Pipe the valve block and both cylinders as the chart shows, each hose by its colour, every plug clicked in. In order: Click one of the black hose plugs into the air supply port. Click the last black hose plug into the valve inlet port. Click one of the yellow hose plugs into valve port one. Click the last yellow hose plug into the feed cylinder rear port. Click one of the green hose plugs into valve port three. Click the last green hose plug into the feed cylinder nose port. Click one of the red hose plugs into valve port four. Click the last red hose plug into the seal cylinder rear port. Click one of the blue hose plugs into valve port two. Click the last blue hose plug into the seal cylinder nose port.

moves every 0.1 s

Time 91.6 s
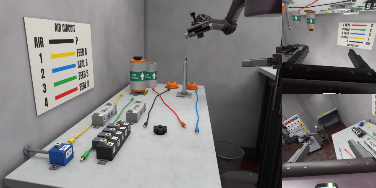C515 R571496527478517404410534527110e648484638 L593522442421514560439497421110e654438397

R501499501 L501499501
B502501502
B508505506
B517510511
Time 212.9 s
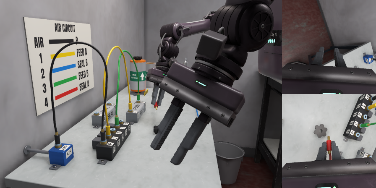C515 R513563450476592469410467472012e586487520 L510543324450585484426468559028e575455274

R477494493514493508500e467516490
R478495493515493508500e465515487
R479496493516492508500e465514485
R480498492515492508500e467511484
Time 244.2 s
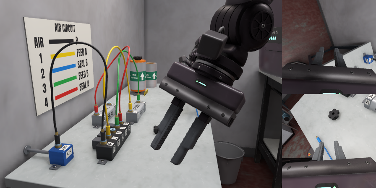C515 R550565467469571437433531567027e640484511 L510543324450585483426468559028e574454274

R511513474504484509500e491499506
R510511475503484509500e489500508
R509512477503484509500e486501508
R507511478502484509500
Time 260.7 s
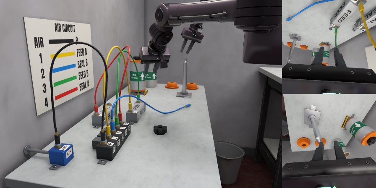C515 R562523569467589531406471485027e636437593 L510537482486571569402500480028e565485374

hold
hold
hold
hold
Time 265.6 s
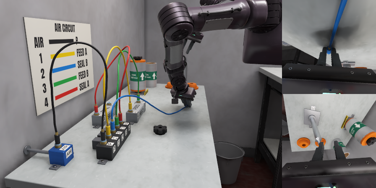C515 R562522569467589532406471484027e636437593 L561586520538577552419500559012e528489422

hold
hold
hold
L498493501500500502500
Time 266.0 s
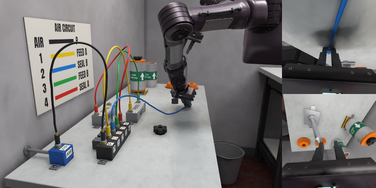C515 R562522569467589532406471484027e636437593 L561586520538577552419500559012e528489422

L494485502500499504500
L489475503500499508500
L485467504500499512500
L479461506499498515500
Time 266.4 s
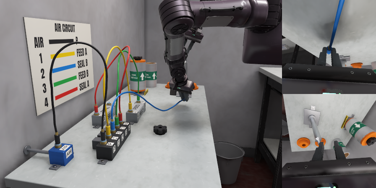C515 R561522569467589532406471484027e636437593 L556577521528580552419491557012e528483419

L474458507499497517500
L469457508498497518500
L466456508497496517500e501469510
L464457507496495516500
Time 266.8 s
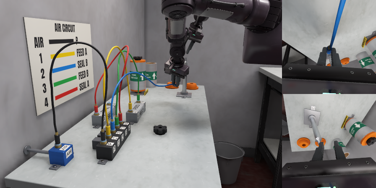C515 R562523569467589532406471485027e636437593 L543558524504586551421472554012e529471420

L462459505495495515500
L460460504494495514500
L458462502493495513500
L455465500492494513500
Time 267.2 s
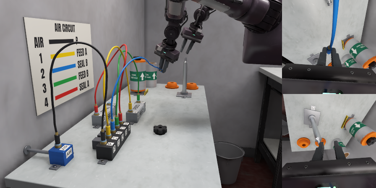C515 R562522569467589532406471485027e636437593 L525541526482589542424460551012e530460425

L453469497491494513500
L451474493489494512500e505478523
L450480489487493511500e505480526
L450487485486493510500e504486528
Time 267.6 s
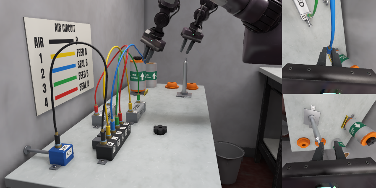C515 R562522569467589532406471484027e636437593 L503529523463589525427455551012e532451434

L452495482485494509500
L455503479483495508500
L459510476482495507500
L463518475482496506500
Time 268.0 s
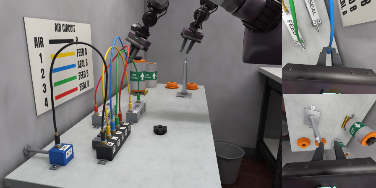C515 R562523569467589532406471485027e636437593 L482530514451587499427460556012e533449446

L468524475482497505500
L474527476481497503500
L478530477481498502500
L482532478481499502500
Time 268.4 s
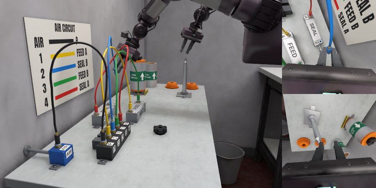C515 R562522569467589532406471485027e636437593 L470542504448581473426474562012e533456461

L486532480481500501500
L490532484482501501500
L492530487483502500500
L495527490485501500500
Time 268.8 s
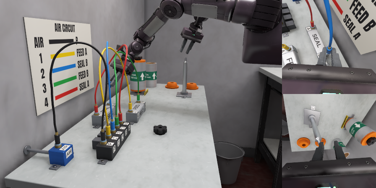C515 R562522569467589532406471485027e636437593 L464556497447570452427491568012e535471476

L498524493489501500500
L500518495493501500500
L501511496496501500500
L501505497
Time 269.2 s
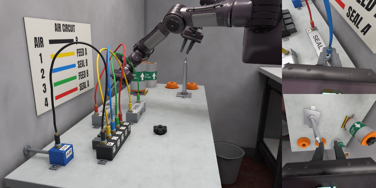C515 R562523569467589532406471485027e636437593 L463564495447564444428500569012e539483483

hold
hold
hold
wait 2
L501499497
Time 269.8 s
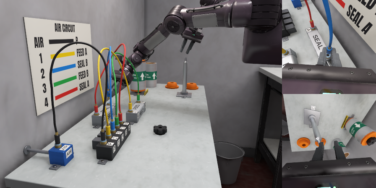C515 R562523569467589532406471485027e636437593 L463565495447564444428500569012e539484483

hold
hold
hold
L502503499498500501500
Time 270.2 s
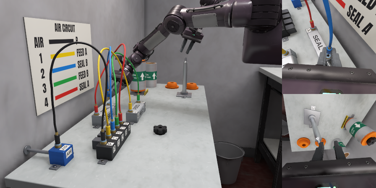C515 R562523569467589532406471485027e636437593 L463565495447564444428500569012e539483483

L503507499496500502500
L504508499497500502500
L503508499
L502509498
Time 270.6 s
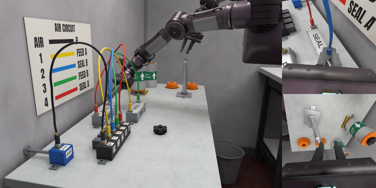C515 R562523569467589532406471485027e636437593 L463569495446561442428501569012e542490486

L502510498
L502508498
hold
hold
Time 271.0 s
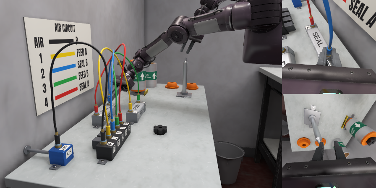C515 R562522569467589532406471485027e636437593 L463570495445560442428501569012e543493487

L501510498
L501515498
L501518498
L501521498
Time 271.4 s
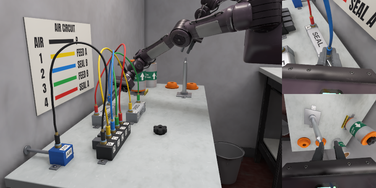C515 R563522569467589532406470485027e636437593 L463571495444558441427500569013e545498489

L501522498
L502521497
L502516497e491499493
L502510497e488494491
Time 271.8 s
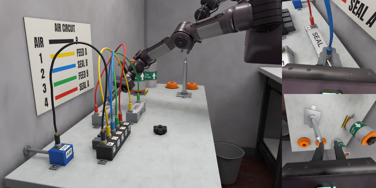C515 R562523569467589531406471485027e636437592 L463571495444557441428500569013e546499488

L502504498e490491492
L502497498
hold
hold
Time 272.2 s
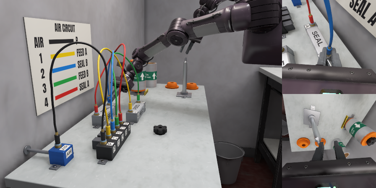C515 R561523569467589532406471484027e636437593 L463572495446561442428502569012e542495485

hold
hold
L502496498500500500515
hold
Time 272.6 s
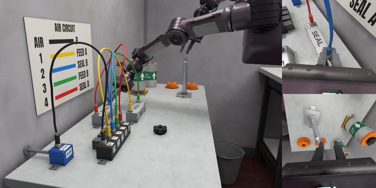C515 R561522569467589532406471485027e637437593 L463572495446561442428502569012e542495485

hold
hold
hold
L503501498
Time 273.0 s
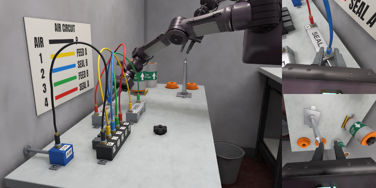C515 R562522569467589532406471485027e637437593 L463571495446561442428501569027e542494485

L503500498
L504493500
L505485503501500500500
L507477505504498500500e497476500
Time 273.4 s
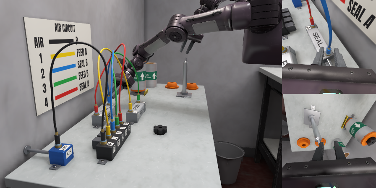C515 R562523569467589532406471485027e637437593 L464567497446562443428501569027e541492485

Re498501500 L508472504508497500500e494465496
L506471502511495499500e491464487
L504473502515494498500
L505477501517494497500
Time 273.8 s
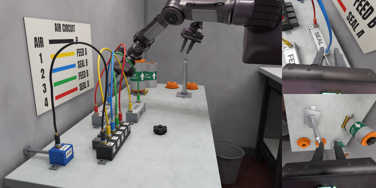C515 R562523569467589532406471484027e637437593 L466555499451572452423489562027e536475478

L504476501517494497500
L505476502517493497500
L506475503518493497500e494477472
L507475503518494497500e497474471
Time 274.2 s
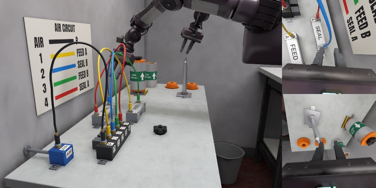C515 R562522569467589532406471484027e637437593 L468545500458585468416478550027e532463464

L508475502517494497500
L510475503517494497500
L511475504518494497500e501483470
L512475504518494496500e503483470
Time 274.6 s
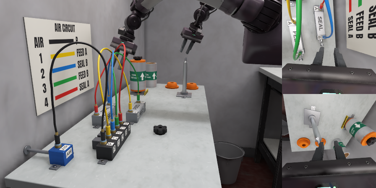C515 R562523569467589532406471484027e637437593 L472534502464593489411470535027e532453449

L515475505517494496500e501491469
L517476506517494496500
L519477507517495496500
L520478507517495495500
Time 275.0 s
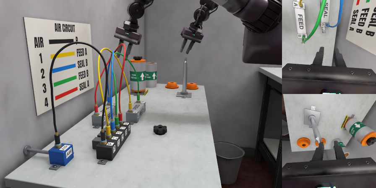C515 R562523569467589532406471484027e636437593 L479524505470595510407469519027e533450433

L522478508517494495500
L525480510517494495500
L528481511517495495500
L529483511517495494500
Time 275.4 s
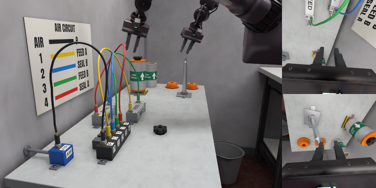C515 R562522569467589532406471484027e636437593 L490515510475591533404473503027e534453419

L530485511517494494511
L531487512517494494500
L532488512517494493521
L531491512516494493500
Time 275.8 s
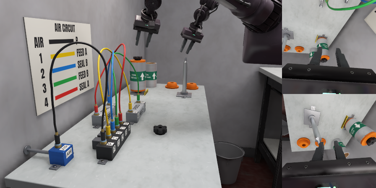C515 R562522569467589532406471484027e636437593 L503510515480582553402483488044e537459408

L529493512516494493522
L526495510515495493500
L522497508513495493511
L515497506510496494500
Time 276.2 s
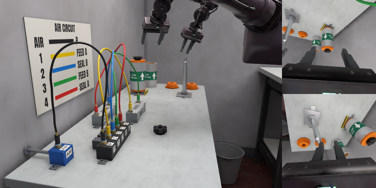C515 R562522569467589532406471484027e636437593 L513508519482572567403497478070e539465400

L510498504506498496500
L505499502503499498500
hold
hold
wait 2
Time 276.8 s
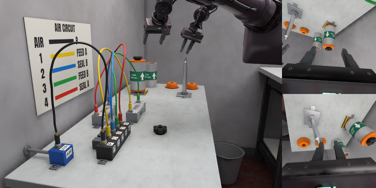C515 R561522569467589532406471484027e636437593 L514508519483570570403501476070e540467398

hold
L502499501
hold
L501500501
hold
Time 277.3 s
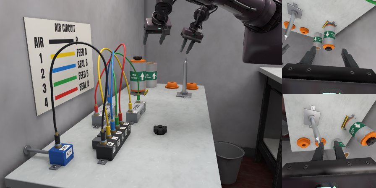C515 R562522569467589532406471484027e636437593 L514508520483570570403501476070e540467398

hold
L502499500
hold
hold
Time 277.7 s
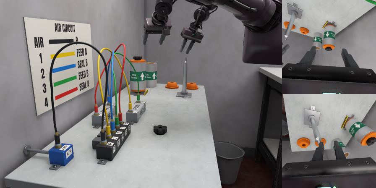C515 R561522569467589532406471484027e636437593 L515508520483570570403501476070e540467398

hold
hold
hold
hold
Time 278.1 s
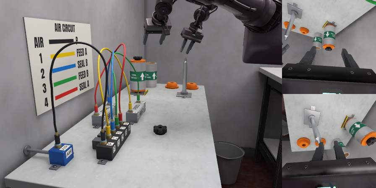C515 R561522569467589532406471484027e636437593 L515508520483570570403501476070e540467398

done
